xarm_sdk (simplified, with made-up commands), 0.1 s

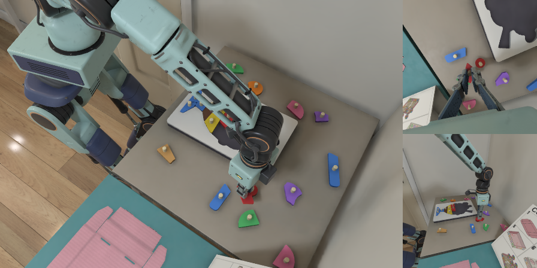R 569 -216 833, 1 -1 -100, 42 91 0, 10. Base. Camera 563 -558 1634, -16 49 -86, 95 31 0
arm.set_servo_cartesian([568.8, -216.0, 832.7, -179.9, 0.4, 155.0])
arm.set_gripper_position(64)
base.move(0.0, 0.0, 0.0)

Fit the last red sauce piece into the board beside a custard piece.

arm.set_servo_cartesian([537.6, -165.2, 832.7, -179.8, -0.3, 143.5])
arm.set_gripper_position(2)
base.move(-0.1, 0.1, 0.0)
